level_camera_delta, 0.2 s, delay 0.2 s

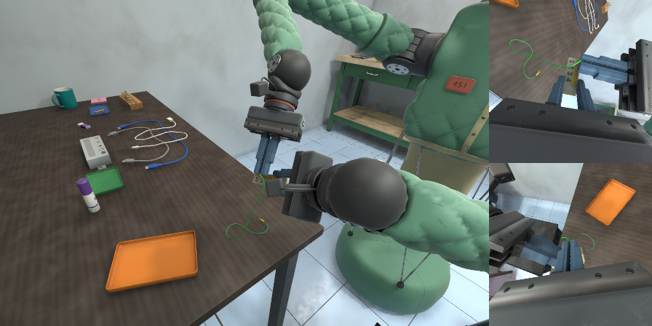R 39 271 391, -26 78 -57, -89 3 45, 3. L 73 297 383, -38 52 77, 24 -75 62, 24. Camera 454, 1 55 84, 100 -1 0

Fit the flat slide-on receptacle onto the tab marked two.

R501503502501500499497 L499496497501498501476
